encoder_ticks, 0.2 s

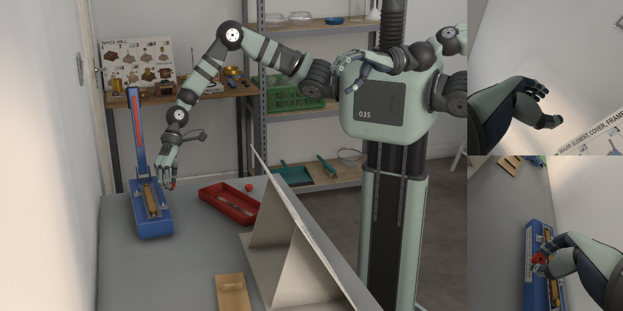R joints 143 45 -30 93 -21 -13 -54, 471 -502 99, -1 0 -100, 99 16 -1, 19, tips 14 21 104, 21 53 105, 5 53 105, -8 36 47. L joints 154 45 63 137 23 30 -32, 434 2 452, 59 -50 -64, -49 41 -77, 49, tips 12 -8 104, 17 -70 105, 4 -70 105, -11 -71 102. Torso joints 740. Base. Camera 1567 433 755, -78 -50 -37, -53 85 -4
3680,2562,1710,3105,1810,1900,1435,19,14,21,104,21,53,105,5,53,105,-8,36,47,3802,2560,2768,3609,2309,2390,1679,49,12,-8,104,17,-70,105,4,-70,105,-11,-71,102,740,0,0,2048

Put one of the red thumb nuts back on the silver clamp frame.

3588,2577,1785,2964,1732,1743,1357,4,15,33,101,19,45,103,5,49,103,-8,36,47,3803,2559,2768,3609,2309,2391,1678,49,13,-8,104,17,-70,105,4,-70,105,-11,-71,102,740,0,0,2048
